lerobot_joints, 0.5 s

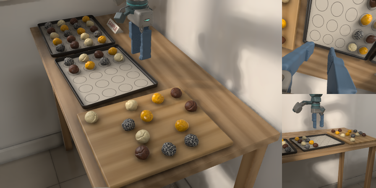R joints -18 69 60 0 51 13, 707 216 87, -1 0 -100, -8 100 0, 44. Torso joints 267. Camera 353 -584 555, 34 73 -59, 91 -42 0
{"j1.pos": -17.6, "j2.pos": 68.7, "j3.pos": 60.2, "j4.pos": 0.4, "j5.pos": 51.3, "j6.pos": 13.1, "grip.pos": 48, "t1.pos": 266.6}

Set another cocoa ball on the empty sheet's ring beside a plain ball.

{"j1.pos": -7.5, "j2.pos": 69.7, "j3.pos": 58.8, "j4.pos": -0.1, "j5.pos": 51.9, "j6.pos": 3.3, "grip.pos": 48, "t1.pos": 266.6}
